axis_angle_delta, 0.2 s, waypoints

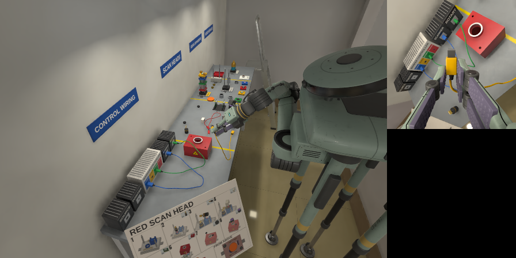R 538 -8 1106, 69 1 -73, -57 -61 -55, 16. Base. Camera 376 703 1672, 29 -74 -61, -95 -32 -5

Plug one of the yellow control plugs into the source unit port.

position: 1.5 11.0 2.5; rotation: -0.42 -0.34 0.84 18.1; gripper: 0.0
base: 0.0 0.0 0.0
